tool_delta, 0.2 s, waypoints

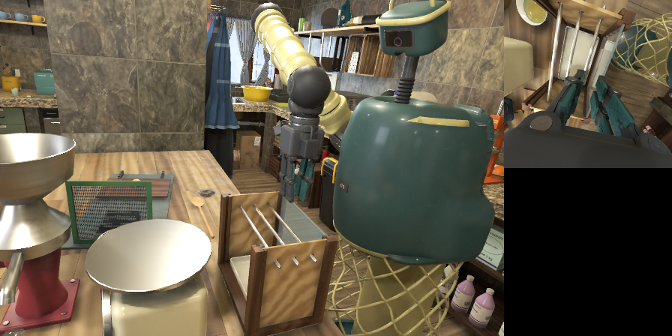R 119 279 647, 0 100 0, 94 1 33, 22. Base. Camera 557, 3 34 94, 100 -8 0

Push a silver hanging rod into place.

R498451497499501501500
